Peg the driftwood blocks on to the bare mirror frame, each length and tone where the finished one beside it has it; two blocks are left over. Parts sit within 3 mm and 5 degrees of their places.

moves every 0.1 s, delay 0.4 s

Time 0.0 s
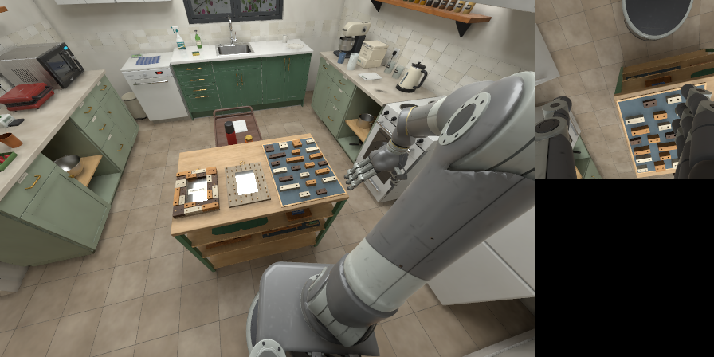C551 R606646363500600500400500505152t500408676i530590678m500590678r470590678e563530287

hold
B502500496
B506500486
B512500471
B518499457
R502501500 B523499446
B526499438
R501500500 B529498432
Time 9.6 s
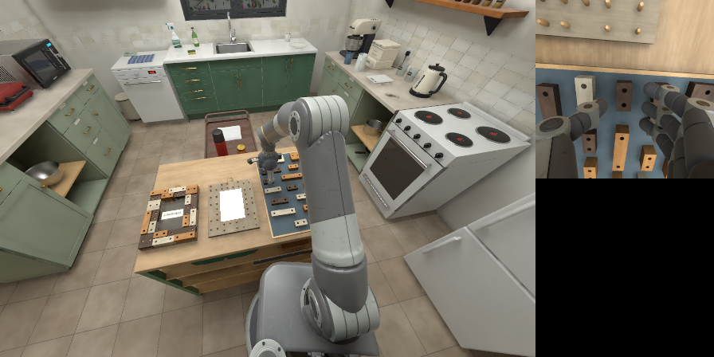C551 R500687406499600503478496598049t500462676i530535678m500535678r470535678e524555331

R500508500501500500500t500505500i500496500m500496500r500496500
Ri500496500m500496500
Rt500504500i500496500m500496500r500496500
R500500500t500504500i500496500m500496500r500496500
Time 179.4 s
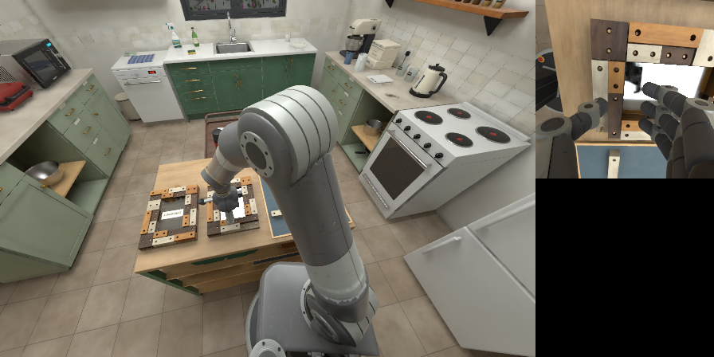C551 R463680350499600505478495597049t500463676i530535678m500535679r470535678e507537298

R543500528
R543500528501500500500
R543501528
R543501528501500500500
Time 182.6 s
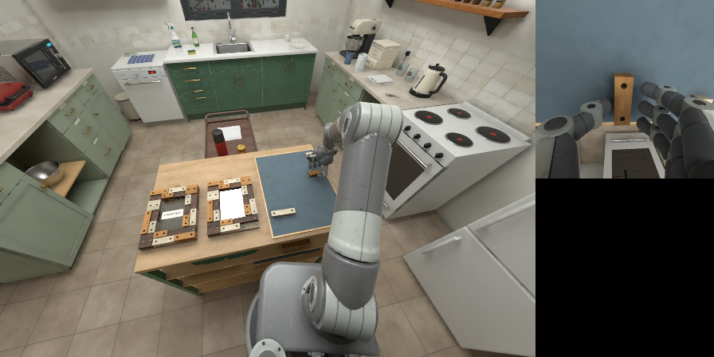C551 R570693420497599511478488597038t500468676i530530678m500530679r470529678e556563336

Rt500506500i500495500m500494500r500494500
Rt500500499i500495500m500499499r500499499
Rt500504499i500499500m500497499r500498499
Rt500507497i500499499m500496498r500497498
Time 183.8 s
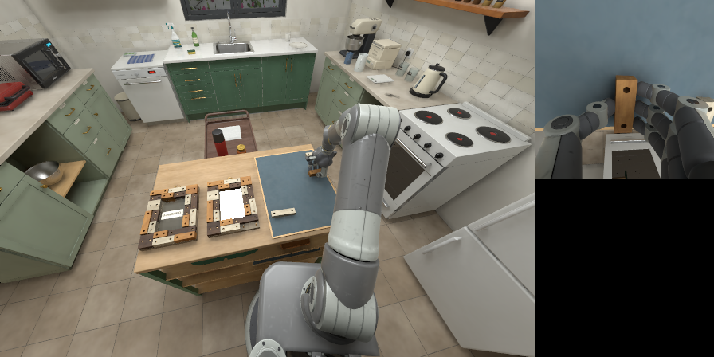C551 R570692420497599512478488597024t500475676i530523678m500523679r470522678e556562336

R459491465
R458496464499501500500
R459499464
R459499464
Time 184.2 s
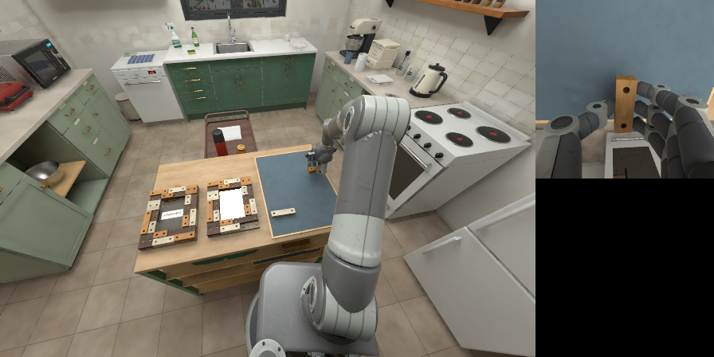C551 R562682413497599512478488597024t500475676i530523678m500522679r470522678e551552328

R459499463
R459499464
R459500464
R458500464499501500500
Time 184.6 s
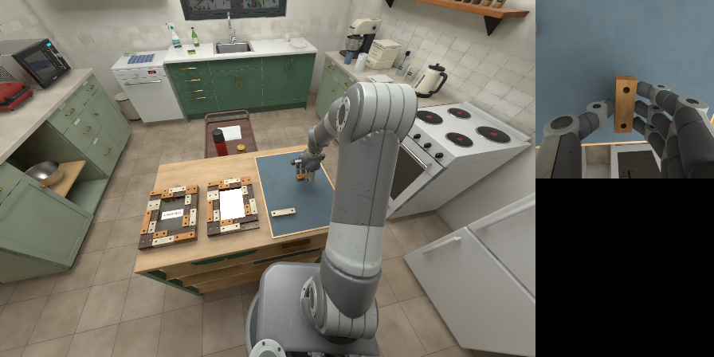C551 R544681397498599512479488597024t500475676i530523678m500522679r470522678e542543318

R459500464
R459500464
R459500464
R459500464
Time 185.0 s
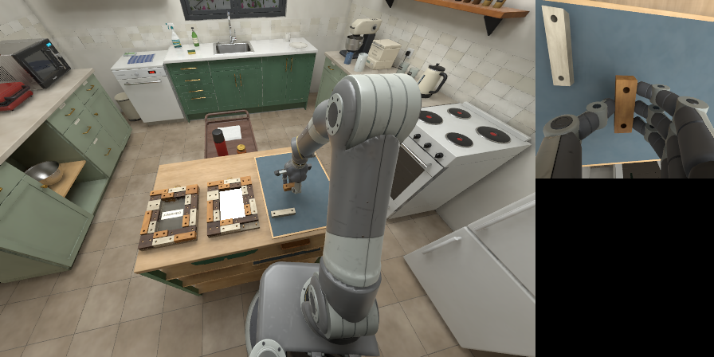C551 R525681381498599512479488597024t500475676i530523678m500522679r470522678e533537309

R459500464
R459501464
R458501464500501500500
R459502465
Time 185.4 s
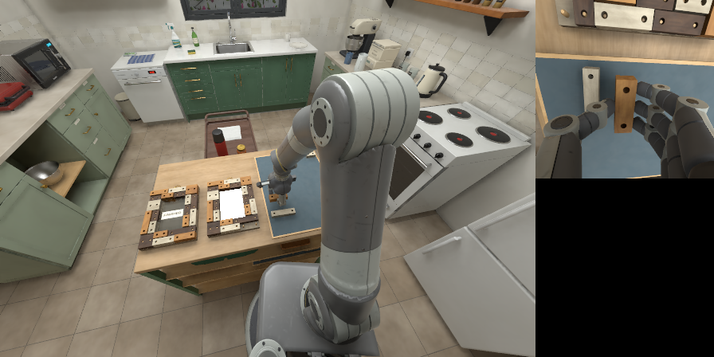C551 R507681366498599512480488597024t500475676i530523678m500522679r470522678e526533301

R464503468
R470505473499500501500
R478508480
R485510487
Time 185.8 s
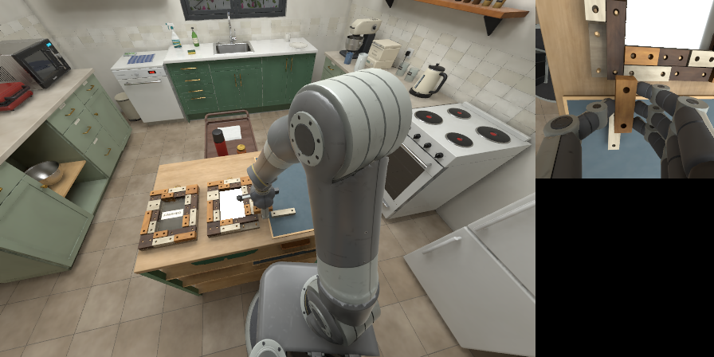C551 R489681350499599512481488597024t500475676i530523678m500522679r470522678e518531293

R493506494
hold
hold
R500500500
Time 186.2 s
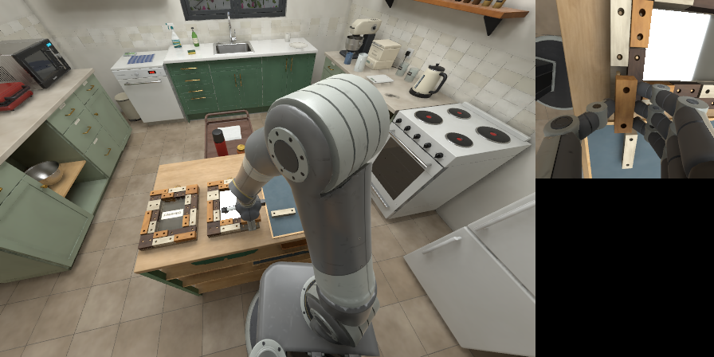C551 R478685341498599511481489597024t500475676i530523678m500522679r470522678e512532291

hold
R500501499
R501503498501498500500
R501506497
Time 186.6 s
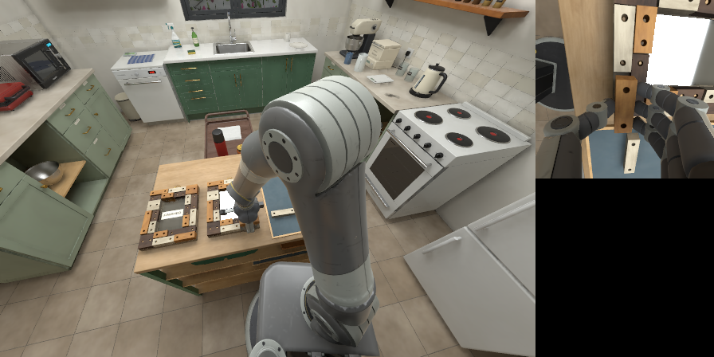C551 R478685340498599511481489597024t500475676i530523678m500522679r470522678e512532291

R501507498
R500507500
R500507500
R499507500
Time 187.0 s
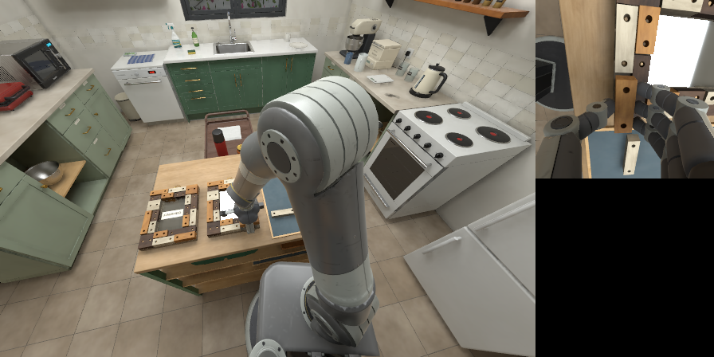C551 R478687339498599512479488597024t500475676i530523678m500522679r470522678e511533292

R499507501
R500505501
hold
hold
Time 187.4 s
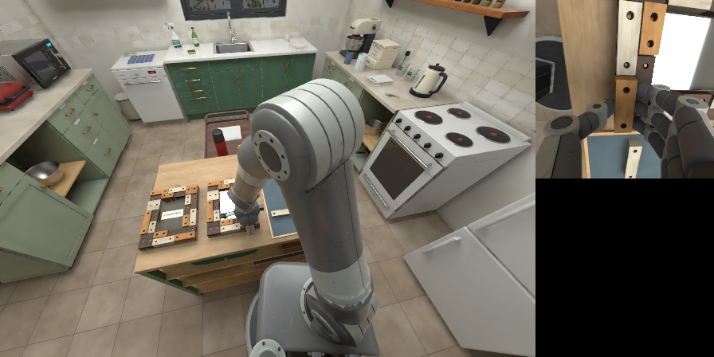C551 R478690339498599512479488597024t500475676i530523678m500522679r470522678e509534294

Rt500506498m500496499r500497499
Rt500502500i500499500m500499500r500499500
R500499500t500499500i500501500m500501500r500501500
R500497500t500498500i500503500m500502500r500502500
R500493500t500497500i500504500m500503500r500504500
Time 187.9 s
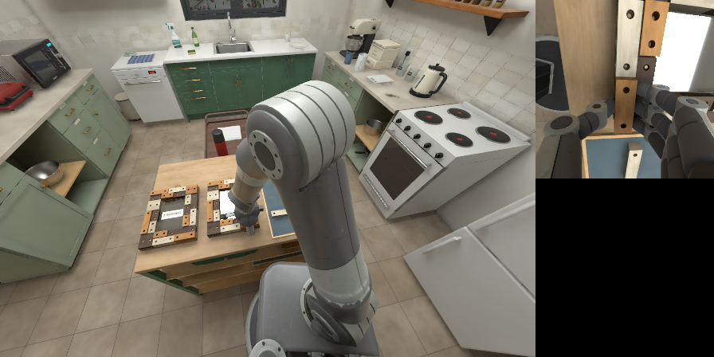C551 R478691340498599512479488597024t500475676i530523678m500522678r470522678e508535294

R500487500t500496500i500505500m500504500r500505500
R500479499t500489500i500511500m500512500r500512500
R499473500t500481500i500518500m500519500r500519500
R495471500t500479500i500520500m500522500r500521500
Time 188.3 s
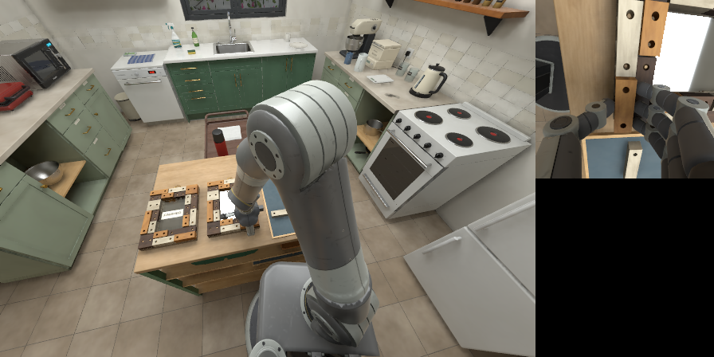C551 R478690340498599512479488597027t500473676i530525678m500524679r470523678e509534293

R491471501500500500500t500484499m500516499
R486474501
R482477501
R482481501m500501500
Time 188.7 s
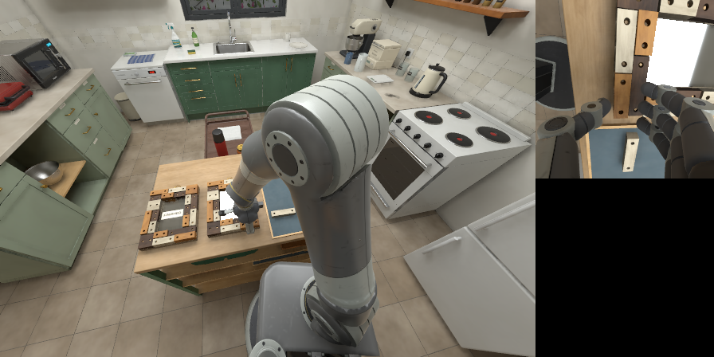C551 R477680340497599512479488597053t500461677i530538679m500537679r470538679e515530286

R486485501
R492492501
hold
R500500500
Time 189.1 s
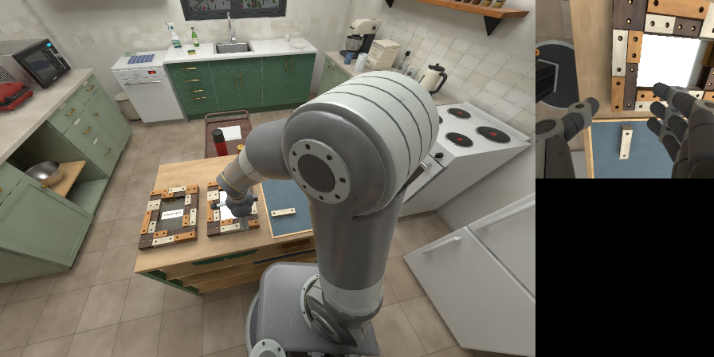C551 R471669340497599512479487597077t500449676i530549678m500549678r470549678e518528282

hold
hold
R500500500
hold
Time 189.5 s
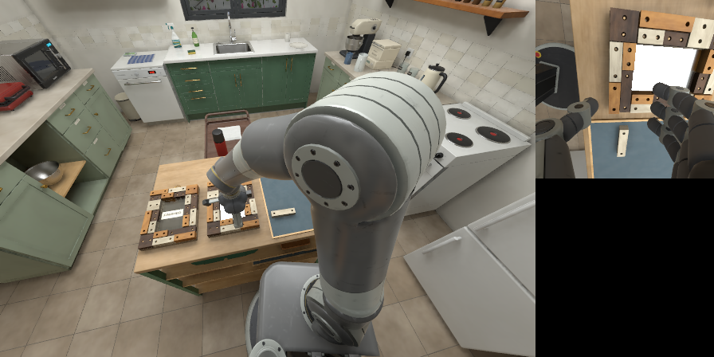C551 R468666340497599512479488597078t500448676i530549678m500550678r470549678e518528281

hold
hold
hold
hold
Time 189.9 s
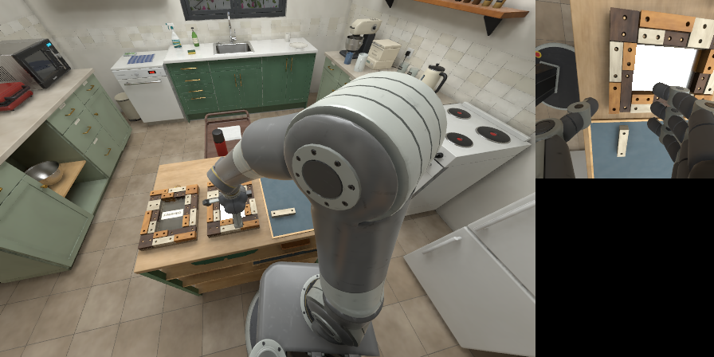C551 R468666340497599512479488597078t500448676i530549678m500550678r470549678e518528281

hold
hold
hold
hold
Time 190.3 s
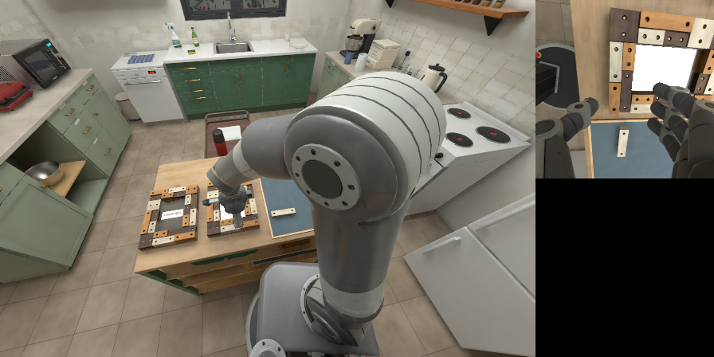C551 R468666340497599512479488597078t500448676i530549678m500550678r470549678e518528281

done
